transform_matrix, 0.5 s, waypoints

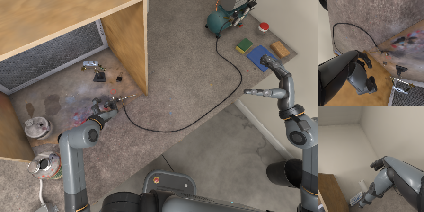R 513 -105 403, 40 90 -19, 86 -30 41, 96, tips 17 -13 122, 29 106 123, 6 107 125, -18 107 121. L 431 433 164, 88 43 -18, -22 72 66, 14, tips 17 -25 107, 26 -67 109, 6 -44 75, -13 -40 67. Camera 159 181 860, 38 1 -92, 17 -98 5
right matrix: -0.311 0.861 0.403 0.513 0.325 -0.302 0.896 -0.105 0.893 0.410 -0.186 0.403; gripper: 0.096; thumb: 0.017 -0.013 0.122; index: 0.029 0.106 0.123; middle: 0.006 0.107 0.125; ring: -0.018 0.107 0.121
left matrix: -0.416 -0.219 0.882 0.431 0.544 0.718 0.435 0.433 -0.729 0.661 -0.180 0.164; gripper: 0.014; thumb: 0.017 -0.025 0.107; index: 0.026 -0.067 0.109; middle: 0.006 -0.044 0.075; ring: -0.013 -0.040 0.067

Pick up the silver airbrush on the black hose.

right matrix: -0.312 0.861 0.403 0.513 0.324 -0.302 0.896 -0.105 0.893 0.410 -0.185 0.403
left matrix: -0.547 -0.388 0.742 0.474 -0.019 0.892 0.452 0.401 -0.837 0.233 -0.495 0.100; gripper: 0.015; index: 0.026 -0.068 0.109; ring: -0.013 -0.041 0.067
